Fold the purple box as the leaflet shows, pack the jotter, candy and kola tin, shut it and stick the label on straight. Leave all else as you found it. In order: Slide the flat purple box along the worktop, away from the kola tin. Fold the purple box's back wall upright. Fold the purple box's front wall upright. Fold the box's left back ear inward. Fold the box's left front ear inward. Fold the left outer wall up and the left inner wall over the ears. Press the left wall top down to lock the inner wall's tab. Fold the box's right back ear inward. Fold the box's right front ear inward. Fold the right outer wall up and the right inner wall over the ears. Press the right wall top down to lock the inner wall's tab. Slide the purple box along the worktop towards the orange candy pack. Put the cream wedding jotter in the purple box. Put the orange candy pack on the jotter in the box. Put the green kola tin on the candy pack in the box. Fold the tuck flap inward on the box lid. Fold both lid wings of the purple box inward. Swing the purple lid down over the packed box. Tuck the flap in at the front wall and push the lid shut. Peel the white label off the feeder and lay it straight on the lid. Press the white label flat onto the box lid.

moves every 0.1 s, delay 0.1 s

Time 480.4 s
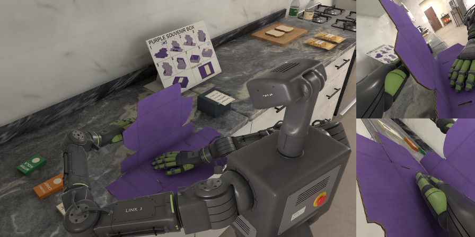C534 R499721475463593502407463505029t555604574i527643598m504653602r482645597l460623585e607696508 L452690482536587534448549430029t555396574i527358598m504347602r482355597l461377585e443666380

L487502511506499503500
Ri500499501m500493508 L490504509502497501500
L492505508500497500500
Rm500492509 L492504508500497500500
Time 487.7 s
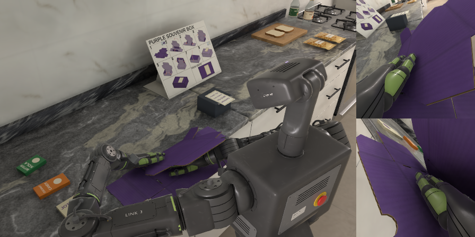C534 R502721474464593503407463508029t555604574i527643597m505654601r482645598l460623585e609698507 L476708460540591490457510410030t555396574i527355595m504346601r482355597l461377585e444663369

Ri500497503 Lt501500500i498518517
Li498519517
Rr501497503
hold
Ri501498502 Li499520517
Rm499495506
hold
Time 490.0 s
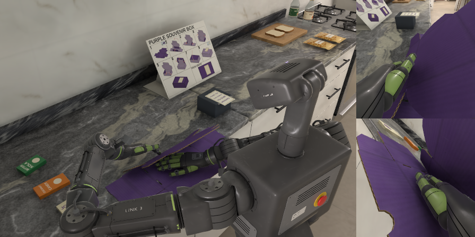C534 R503721473463593503407463507030t555604574i527643597m505654602r483644598l460623585e609698507 L475698463554582481466501406016t556396574i524377614m506354609r482355597l461377585e443662375

L479485519519504504500i501494496
L474486522527506509500i501489492
Ri499499502r499498502 L472487523530507511500t501501501i501488490
Ri500500501 L472488522529507511500i501490491
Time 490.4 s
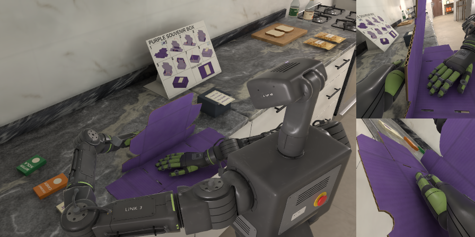C534 R503721473463593503407463507029t555604574i526643597m504653602r483644598l460623585e609698507 L465693472547588505459527413024t556396574i526368608m504346602r482355597l461377585e443662377

Ri500499502m498494506r499499501 L473491521525506510500t499500500i501492492
L476495520522504509500i501494494
L479498517517502508500
L483500514512501506500
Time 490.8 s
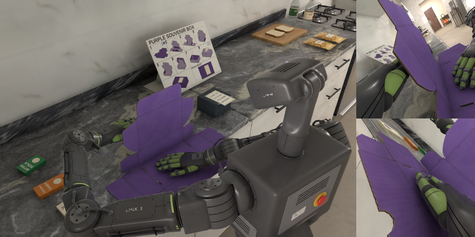C534 R503721473463593503407463507029t555604574i527643597m504653602r482644598l460623585e609698507 L453690482537587533448549430029t555396574i527357598m504347602r482355597l461377585e444667381

L487501512507499503500
Ri500499501r499499501 L491503510502497501500e500500507
L492504508500496501500
L492504507500497501500
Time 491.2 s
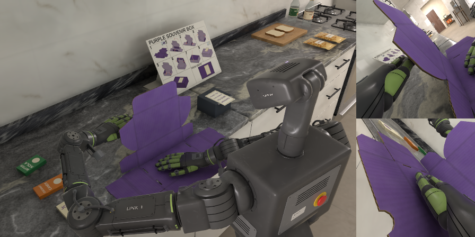C534 R503721473463593503407463507029t555604574i526643597m504653602r482644598l460623585e609698507 L447691487533585541447553433029t555396574i527357597m504347602r482355597l461377585e444669385

L493504506500498500500
L496502505500498500500
L499500503
Ri500499501r500499501
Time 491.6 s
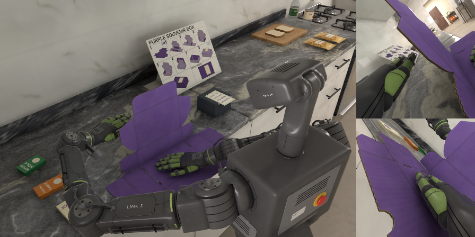C534 R503721473463593503407463507029t555604574i527643597m504653602r482645598l460623585e609698507 L444693490531585542450552431029t555396574i527357597m504347602r482355597l461377585e444669387

L501499500
Rr500500501
hold
hold
R511495490496507499500r500497503 L489500489
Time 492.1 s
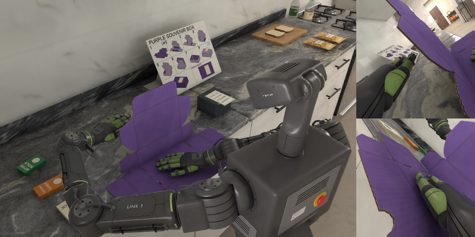C534 R503721473464593503407463507030t555604574i527643597m504654602r482645597l460623585e609698507 L444693490531585542450552431029t555396574i527357597m504347602r482355597l461377585e444669388

R521487480493513500500r500496504e501515489 L477501479
R525480473493515502500r500500499e499518485 L471500474
R524476477493516501500i500501499m501500500 L472500473
R519470500491517491500m502504496 L473501474
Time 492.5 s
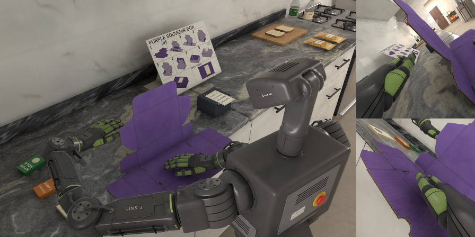C534 R510716465462592502411463526026t555604574i527642598m503648608r482643599l460623585e610703503 L433693482531585543450553431029t555396574i527357597m504347602r482355597l461377585e444669385

R514464524490518480500m502505495 L473502475
R511460535489517474500m501504496e452463520 L471501476
R511460536489517472500e458448525 L472501477
R512460536489517472500e469436528 L479500480
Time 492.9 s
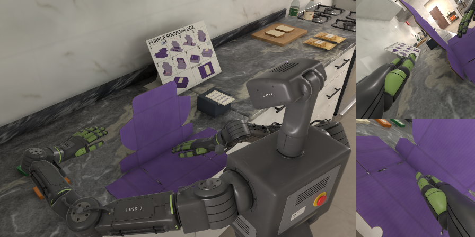C534 R517702474488599493415494553029t555604574i527643597m505653602r482644597l460623585e597697506 L421695471531585543450553431029t555396574i527357597m504347602r482355597l461377585e444668384

R513460535489517474500e481432525 L486498485
R511466529491514479500e489443517 L494499492
R508475521494510485500e496457511
R505487510497505491500e497475505
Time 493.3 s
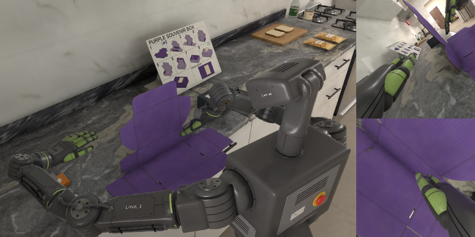C534 R522687487519595477433530568030t555604574i527643597m505653602r482645597l460623585e588672516 L415695466531585543450553431029t555396574i527357597m504347602r482355597l461377585e444667386

R503494503499502497500e499490502 L502499500500499500500
hold
hold
hold
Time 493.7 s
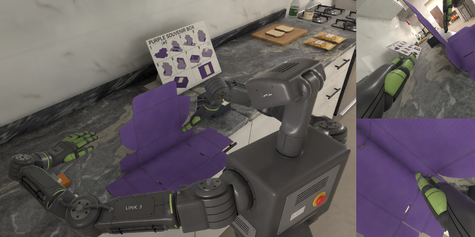C534 R523685488523594475437534570030t555604574i527643597m505653602r482645597l460623585e588665517 L415695466531585543450553431029t555396574i527357597m504347602r482355597l461377585e444667385

R501500500
B496499505
B486497519
B472494537
L504495494 B461491551
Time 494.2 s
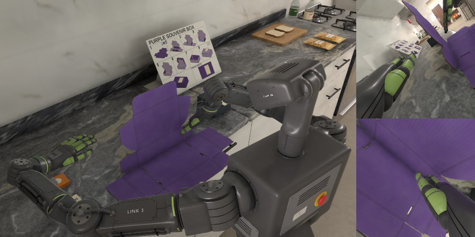C534 R522686485524594475435535567030t555604574i527643597m505653602r482645597l460623585e587666516 L415696459530585543453552429029t555396574i527357597m504347602r482355597l461377585e446667381

B457490556
B460490552
B469493539
B484496521
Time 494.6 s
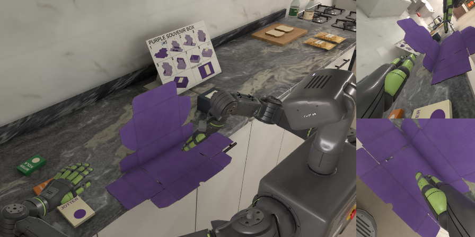C534 R526685462527594480425533556030t555604574i527643597m505653602r482645597l460623585e583666505 L423694419522585548464553423029t555396574i527357597m504347602r482355597l461377585e464667349

hold
hold
hold
hold
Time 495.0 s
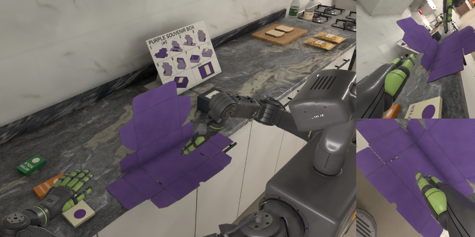C534 R524686462528594480424535555030t555604574i527643597m505653602r482645597l460623585e582666503 L423695417521585548466553422029t555396574i527357597m504347602r482355597l461377585e469667344

hold
hold
hold
hold
